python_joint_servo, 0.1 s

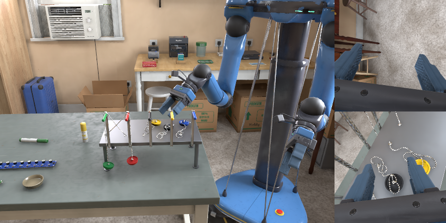R joints -5 12 122 -17 -83 -161, 618 -229 205, 77 -21 -60, -31 -95 -7, 58. L joints 4 4 122 3 -76 106, 591 239 138, 77 0 -64, -61 -34 -72, 94. Torso joints 584. Camera 1375 388 636, -71 -58 -40, -63 78 0
right.servo_j([-0.093, 0.217, 2.131, -0.291, -1.452, -2.803])
right.gripper.move(0.058)
left.servo_j([0.072, 0.067, 2.123, 0.060, -1.320, 1.854])
left.gripper.move(0.094)
torso.move(0.584)

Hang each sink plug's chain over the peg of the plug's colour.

right.servo_j([-0.124, 0.192, 2.141, -0.338, -1.446, -2.827])
